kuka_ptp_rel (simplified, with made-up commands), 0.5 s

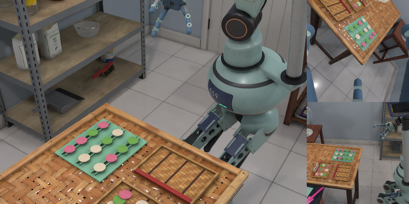R joints 62 -19 146 67 82 -53, 262 -52 309, 66 54 -52, 69 -72 12, 142, tips 0 -82 147, 71 41 147, -71 41 147. Torso joints 172. Base. Camera 929 944 853, -43 -69 -58, -85 53 0

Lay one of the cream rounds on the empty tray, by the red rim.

PTP_REL {A1 -3.57, A2 1.16, A3 -2.65, A4 -2.75, A5 -1.71, A6 7.12}
GRIP(124.1)
SET_thumb({thumb_x 0.0, thumb_y 12.4, thumb_z 0.1})
SET_index({index_x -10.8, index_y -6.0, index_z 0.1})
SET_middle({middle_x 10.8, middle_y -6.0, middle_z 0.1})
